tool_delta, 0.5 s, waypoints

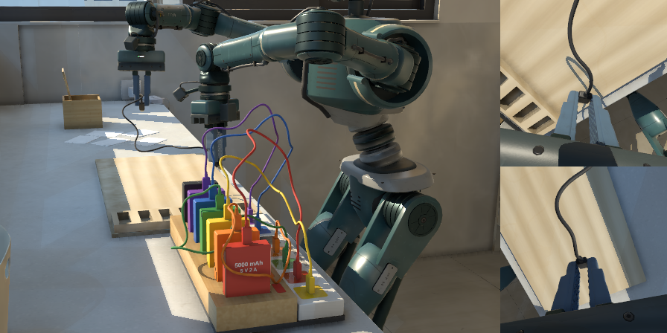R -262 247 1606, 0 99 -16, -100 -2 -10, 12. L -70 332 1391, 3 100 -9, 58 6 81, 15. Base. Camera 431, 0 25 97, 100 -1 0

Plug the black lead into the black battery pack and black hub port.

R523490474501523504488 L485532489493517482485
